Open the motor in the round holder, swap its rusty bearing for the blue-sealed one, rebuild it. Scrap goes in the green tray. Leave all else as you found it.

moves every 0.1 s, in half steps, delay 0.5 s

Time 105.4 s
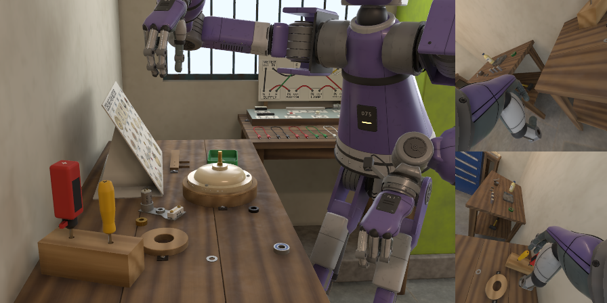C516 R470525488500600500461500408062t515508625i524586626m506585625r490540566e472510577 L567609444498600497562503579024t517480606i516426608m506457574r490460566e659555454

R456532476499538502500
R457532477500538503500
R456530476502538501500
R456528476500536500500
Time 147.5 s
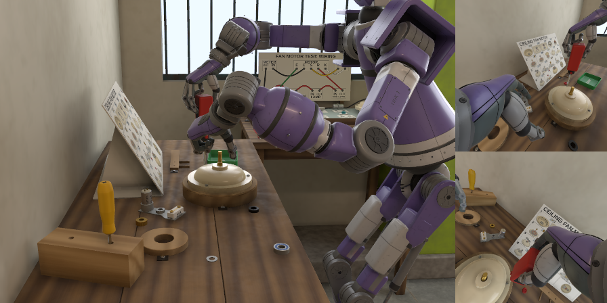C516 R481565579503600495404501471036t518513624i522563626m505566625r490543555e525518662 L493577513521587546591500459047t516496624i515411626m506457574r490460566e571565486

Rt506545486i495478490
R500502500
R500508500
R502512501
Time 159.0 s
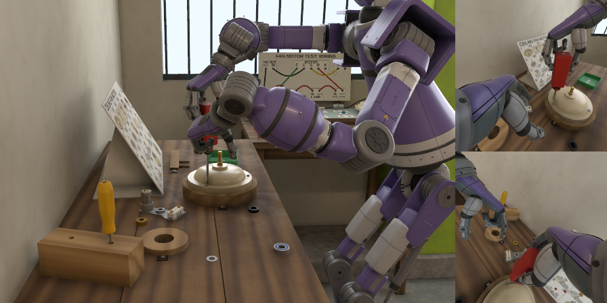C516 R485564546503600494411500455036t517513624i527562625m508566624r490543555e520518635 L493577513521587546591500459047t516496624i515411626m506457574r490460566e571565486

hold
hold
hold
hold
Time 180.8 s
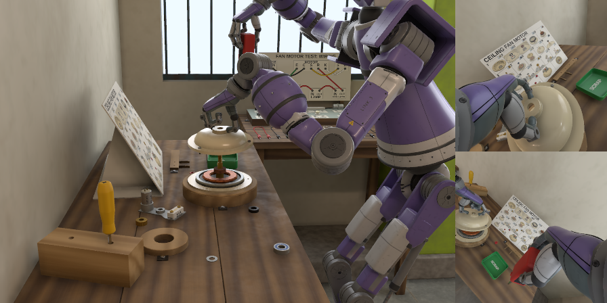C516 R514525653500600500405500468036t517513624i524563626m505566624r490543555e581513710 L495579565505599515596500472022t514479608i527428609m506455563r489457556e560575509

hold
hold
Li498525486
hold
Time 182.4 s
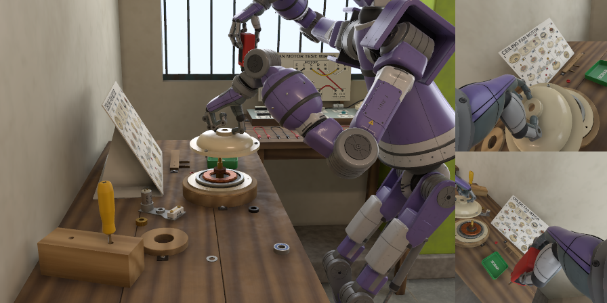C516 R514525653500600500405500468036t517513624i524563626m504566624r490543555e581513710 L499574538505599514596499472023t518479608i523428610m506455563r489457556e570571492

L510582437
L507596452
L507598458
R500498500 L506594466497500500500t505475489
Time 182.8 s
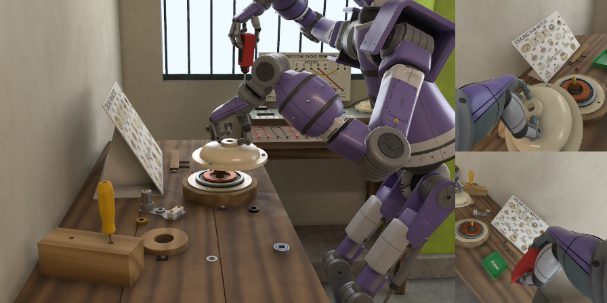C516 R514525653500600500405500468036t515513624i524563626m505566624r490543555e581513710 L502579514505599514596499472023t518479608i522428610m506455563r489457556e583568482

L504586478
L503564490
L502546497
L500528500
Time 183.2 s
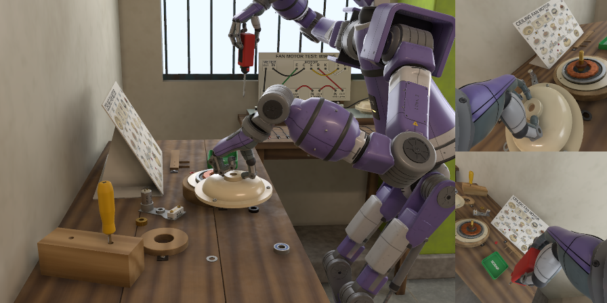C516 R514525653500600500405500468036t515513624i524563626m505566624r490543555e581513710 L504597505506599514596498472023t519479608i522428610m506455563r489457556e594571482

Rt503543487 L500526500
L500514500t505475489i499525485
hold
hold
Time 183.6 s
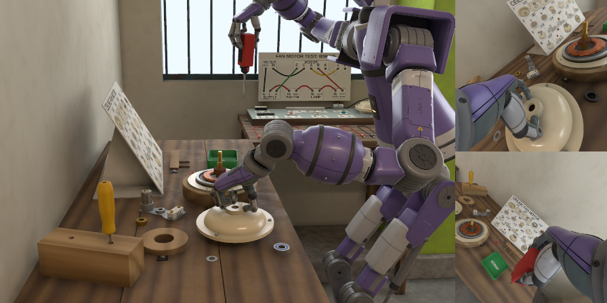C516 R513525653500600500405500468036t515513624i524563626m505566624r490543555e581513710 L504613502506599513596498472023t519479608i522428610m506455563r489457556e597575484

hold
hold
L500500500t504480492
Lt501492498i496510496
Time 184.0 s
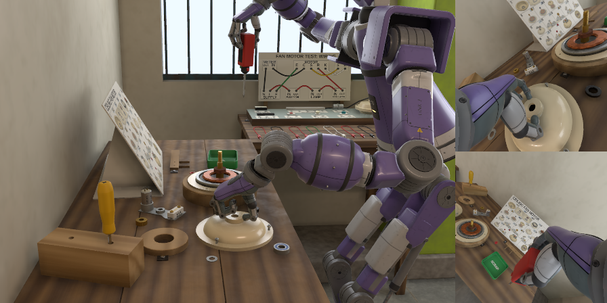C516 R514525653500600500405500468036t515513624i524563626m505566624r490543555e581513710 L505616502506599512596498472023t521479608i526428610m506455563r489457556e598576485

Lt500501500i500499500
Lt500501500
Lt500502500i502497500
Rt504543486m501480490 Lt500503500i501497500
Lt497504500i498494499m500501503r500501502
Li495495499m500501506r501502506
Li494497499m500500507r501503507
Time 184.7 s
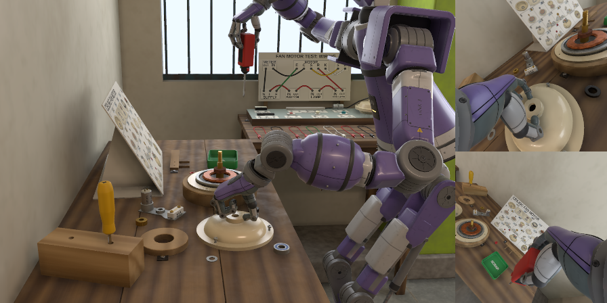C516 R514525653500600500405500468036t515513624i524563626m505566624r490543555e581513710 L504616502505599512596498472024t520481608i525427610m506455563r489457556e598576485

Lt499500499i494500499m500500506r500502506
L500498500t499499499m500500506r500501505
L500482500i497501499r500500503
Rt505544487 L500466500i497500500
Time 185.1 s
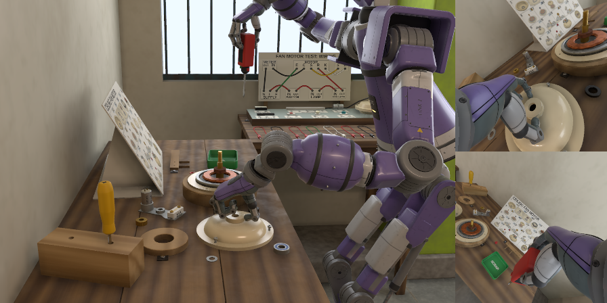C516 R514525653500600500405500468036t515513624i524563626m507566624r490543555e581513710 L504616502505599512596498472031t518484608i524422609m506456565r490458558e598576485

L500458500i498500500
L500462500i499500500
L500476500
L500490500
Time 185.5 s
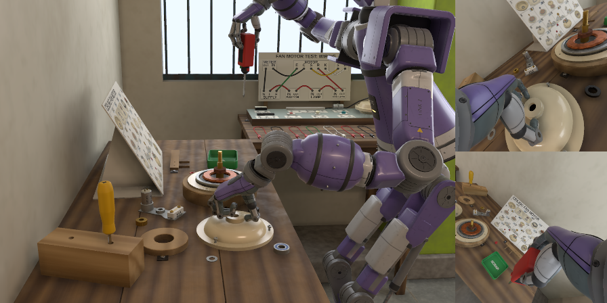C516 R514525653500600500405500468036t515513624i524563626m507566624r490543555e581513710 L504613502505599512596498472030t516484607i518422608m506456574r490460565e598575485

hold
hold
Lt500501501i500500501m500500501
Lt501504507i500494509m499500510
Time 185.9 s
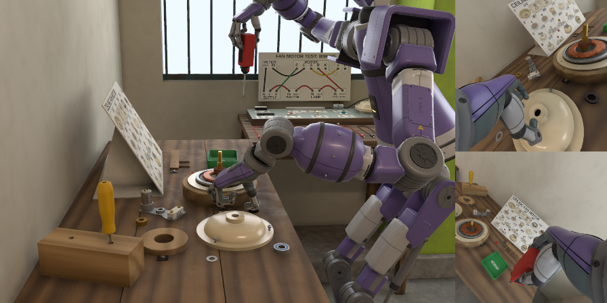C516 R514525653500600500405500468036t517513624i524563626m507566624r490543555e581513710 L504607502505599512596498472030t516484607i516422608m506456574r490460566e597573483

Lt503512514i502484516m499491530
Lt499521515i504477514m499462546
Lt497523510i505480507m501446541
Lt498517503i503490501m501452521
Lt499508500i504497500m501468504
Lt500503499
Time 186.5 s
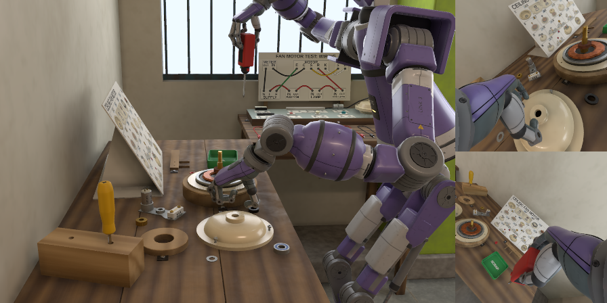C516 R514525653500600500405500468036t517513624i524563626m507566624r490543555e581513710 L504607502505599513596498472034t517486611i516418614m506457580r490460566e597573483

hold
hold
hold
Rt505544486
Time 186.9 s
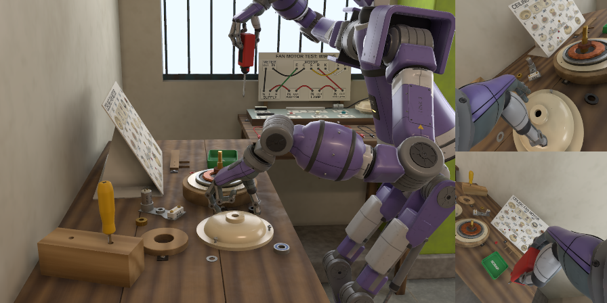C516 R514525653500600500405500468036t517513624i524563626m507566624r490543555e581513710 L504607502505599512596498472096t516511623i521395624m506404626r490460566e597573483

L500486507500502500500t500489502i500508501m500505500
L497456523500508500500t500483502i500513501m500511500
L495428536499514502500t500483501i500514500m500512500
L495412546498518503500t500488500i500511500m500512500
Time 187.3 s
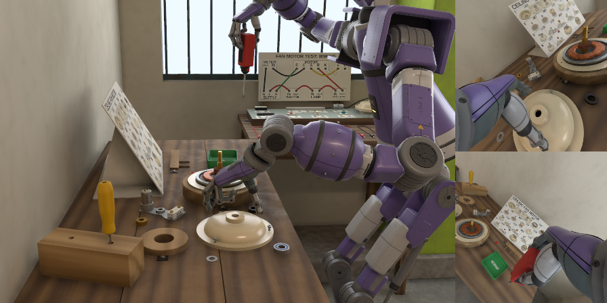C516 R514525653500600500405500468036t517513624i524563626m507566624r490543555e581513710 L504607502505599513596498472096t515512623i523395624m506394625r490460566e597573483

L493412555499522504500t499489500i500512500m500512500
L490424565499526504500t499491500i500512500m500512500
L490448575498528503500i500505500m500511500e443496519
L487472586498532503500i500504500m500505500e444504530
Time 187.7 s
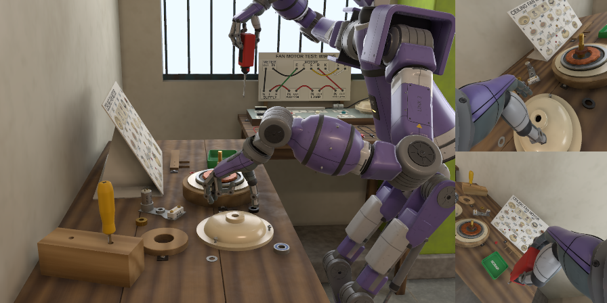C516 R514525653500600500405500468036t518513624i524563626m507565624r490543555e581513710 L504597507505599511594499466074t516496625i523409625m506405625r490460566e594571482

L486488593499536504500t501500500i500501500m500501500e446508537
L488496594498538506500t501491499i500506499m500503499r500500499
Rt502544486i497479492 L488500594498538506500t500499500i500501500m500501500r500500501
L487500596498538506500t500490499i500505500m500506499r500500499
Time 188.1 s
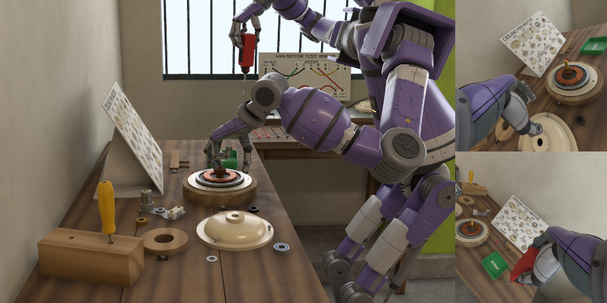C516 R514525653500600500405500468036t519513624i524563626m507565624r490543555e581512710 L502583522504600508586501449052t515486624i523420625m506419625r490460566e583568482

L485504597498538506500t500504501i500498501m500500501r500500501
Ri495481492 L487510596498538506500t500503500
L488516591498534506500
L489518583498530506500
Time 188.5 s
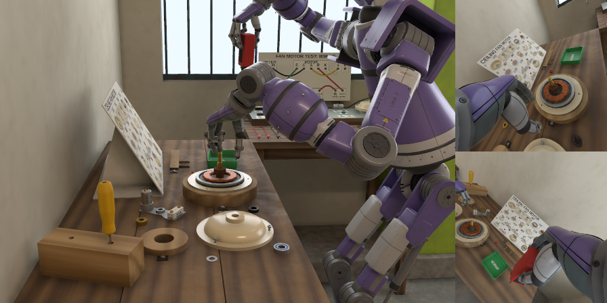C516 R514525653500600500405500468036t518513624i526563626m508566624r490543555e581512710 L499582541503600506569502427045t515482624i523423625m506421625r490460566e572569490

L492516559499524504500t500501500
L495508529
hold
hold
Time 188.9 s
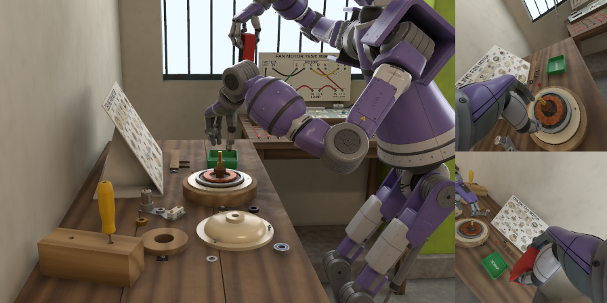C516 R514525653500600500405500468036t518513624i526563625m508566624r490543555e581512710 L496584558500600503550503413047t515484624i523422626m506422626r490460566e561570500

hold
hold
L501526498
L502554497
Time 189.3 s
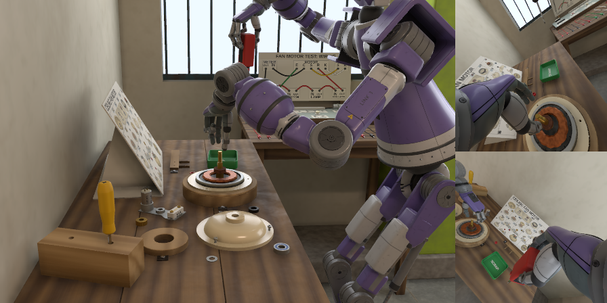C516 R514525653499600500405500468036t518513624i526563625m508566624r490543555e581512710 L495586566499600503540503409048t515485624i523422626m506422626r490460566e558570505

L502570497
L500568497
L500554500
L500534500
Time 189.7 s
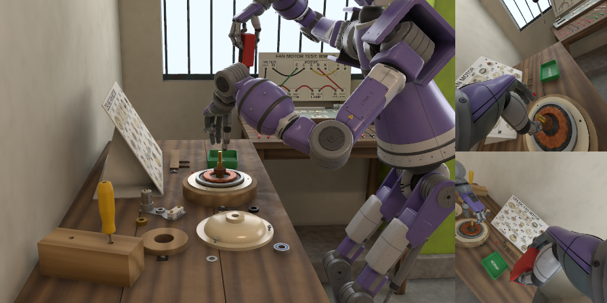C516 R514525653499600500405500468036t518513624i526563625m508566624r490543555e581512710 L495587566499600503541503409048t515485624i523422626m506422626r490460566e559571505

L500522500
L500520500
L500512500
hold
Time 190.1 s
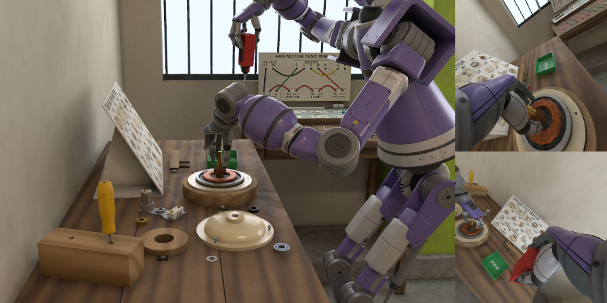C516 R514525653500600500405500468036t518513624i526563625m508566624r490543555e582512710 L495602566499600503541503409048t515485624i523422626m506422626r490460566e563575506

hold
Lt500497500i500504500m500503500
Lt500495500i500506500m500506500
Lt500495500
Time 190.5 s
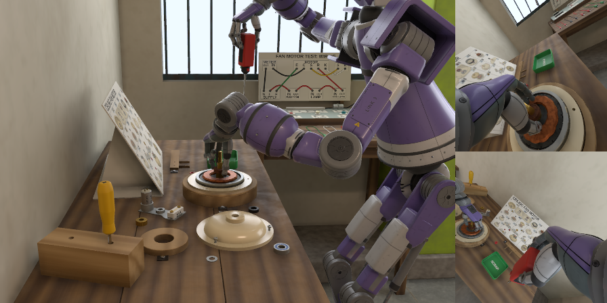C516 R514525653500600500405500468036t518513624i526563625m508566624r490543555e582512710 L495605566499600503541503409048t515485624i523422626m506422626r490460566e565576506

Lt500496500i500506500m500506500
Lt500496500i500506500m500506500
Lt500496500i500507500m500506500
Lt500496500i500507500m500506500
Lt500501500i500507500m500506500
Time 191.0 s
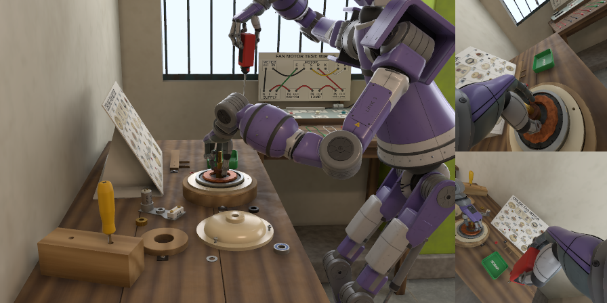C516 R514525653500600500405500468036t518513624i526563625m508566624r490543555e582512710 L495605566499600503541503409039t515481624i523427626m506426626r490460566e565576506

Lt500495499i500504499m500503499
Lt501483496i499507497m500507497r500500498
Lt503471492i498511496m500510495r500500497
Lt503469490i498513495m499512494
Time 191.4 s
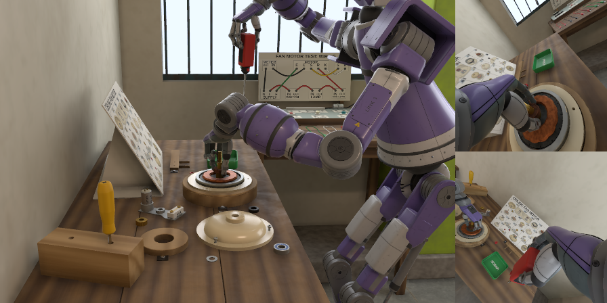C516 R514525653500600500405500468036t518513624i526563625m508566624r490543555e581512710 L495605566499600503541503409030t515478625i524434626m506433626r490460566e565576506

Ri496481493m497480489 Li498515495m499514494r500500497
L500498500r500500497
L500496500
Rm500482491 Lr500500497
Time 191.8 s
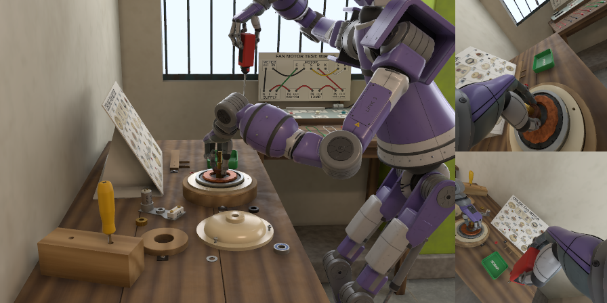C516 R514525653500600500405500468036t518513624i526563625m508566624r490543555e581512710 L495605566499600503541503409027t515477624i524436626m506434625r490460564e565576506

L500496500
L500494500r500499497
L500492500
L500488500
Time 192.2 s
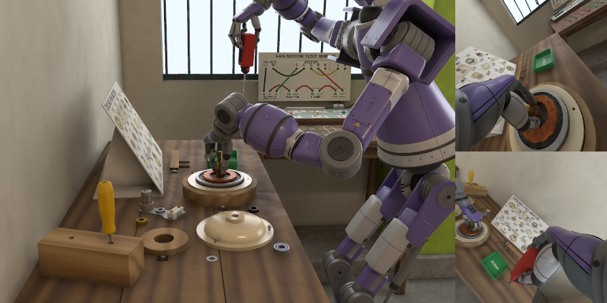C516 R514525653500600500405500468036t518513624i526563625m504565624r490543555e581512710 L495605566499600503541503409026t515476624i524436625m506435625r490460561e564576506

L500482500r500499498
L500472500
Rt501544486i495481493 L502464501
L500456500r500499499
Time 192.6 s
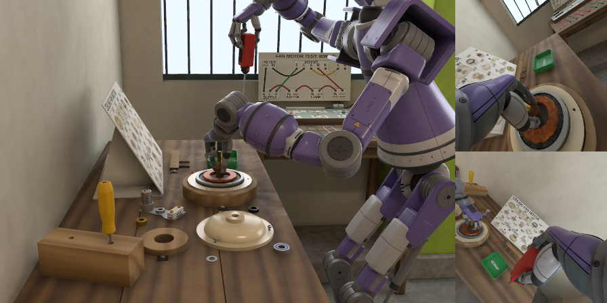C516 R514525653500600500405500468036t518513624i526563625m504565624r490543555e582512710 L495604566499600503541503409026t515476624i524436625m506435625r490459558e564576506

L500454500
Rt500544486i497479492 L500452500
L500460500
L500474500
